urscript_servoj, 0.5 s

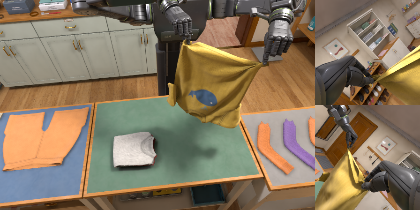R joints 131 42 -93 123 68 -67 74, 477 -37 1295, 44 16 -88, 83 30 47, 0, tips 12 33 105, 14 45 106, 6 38 53, -9 36 47, -18 35 43. L joints 111 51 -82 95 79 -53 27, 617 173 1298, 43 -20 -88, -80 37 -48, 0, tips 13 -33 105, 14 -45 106, 5 -38 53, -9 -36 47, -18 -35 43. Torso joints 746. Base. Camera 1080 -178 1695, -64 3 -77, 9 99 -4
servoj([2.2821, 0.7333, -1.6150, 2.1524, 1.1897, -1.1644, 1.2828]) # right
rq_move(255) # right
set_thumb([0.012, 0.033, 0.105]) # right
set_index([0.014, 0.045, 0.106]) # right
set_middle([0.006, 0.038, 0.053]) # right
set_ring([-0.009, 0.036, 0.047]) # right
set_little([-0.018, 0.035, 0.043]) # right
servoj([1.9375, 0.8886, -1.4249, 1.6572, 1.3858, -0.9205, 0.4747]) # left
rq_move(255) # left
set_thumb([0.013, -0.033, 0.105]) # left
set_index([0.014, -0.045, 0.106]) # left
set_middle([0.005, -0.038, 0.053]) # left
set_ring([-0.009, -0.036, 0.047]) # left
set_little([-0.018, -0.035, 0.043]) # left
set_torso([0.746])
set_base([0.000, 0.000, 0.0000])

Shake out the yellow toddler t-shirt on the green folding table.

servoj([2.2922, 0.7349, -1.6317, 2.1599, 1.1882, -1.1535, 1.2934]) # right
set_thumb([0.015, 0.056, 0.096]) # right
set_index([0.018, 0.023, 0.096]) # right
set_middle([0.006, 0.037, 0.053]) # right
set_ring([-0.009, 0.035, 0.047]) # right
set_little([-0.018, 0.034, 0.043]) # right
servoj([1.9343, 0.8956, -1.4290, 1.6702, 1.3810, -0.9162, 0.4816]) # left
set_thumb([0.015, -0.055, 0.096]) # left
set_index([0.018, -0.023, 0.097]) # left
set_middle([0.005, -0.037, 0.053]) # left
set_base([0.000, 0.000, 0.0003])
